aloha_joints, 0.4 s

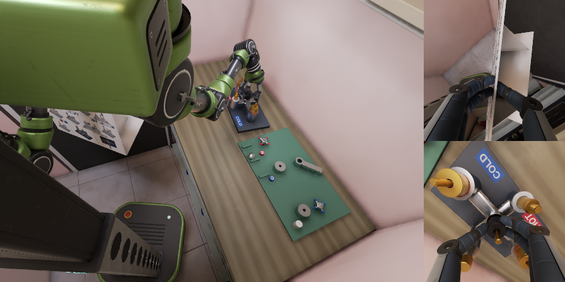R joints 24 38 62 -39 -93 -100, 615 -530 964, 0 1 -100, 31 95 1, 19, tips 0 -17 144, 12 18 146, -12 21 146. L joints -8 -4 142 -5 -103 160, 407 223 1072, -4 29 -96, 94 -32 -13, 0, tips 0 7 144, 12 -6 146, -12 -7 146. Torso joints 702. Base. Camera -175 -321 1671, 56 -4 -82, 5 -100 8
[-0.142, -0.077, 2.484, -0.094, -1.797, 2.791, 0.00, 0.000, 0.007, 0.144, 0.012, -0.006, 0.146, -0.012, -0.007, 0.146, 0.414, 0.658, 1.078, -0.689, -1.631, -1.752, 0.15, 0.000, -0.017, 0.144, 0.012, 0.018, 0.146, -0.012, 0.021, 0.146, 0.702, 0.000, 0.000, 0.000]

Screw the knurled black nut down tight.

[-0.143, -0.076, 2.487, -0.095, -1.799, 2.792, 0.00, 0.000, -0.017, 0.130, 0.012, 0.017, 0.132, -0.012, 0.017, 0.132, 0.409, 0.709, 0.987, -0.705, -1.711, -1.603, 0.04, 0.000, 0.010, 0.130, 0.012, -0.003, 0.137, -0.012, -0.006, 0.135, 0.702, 0.000, 0.000, 0.000]
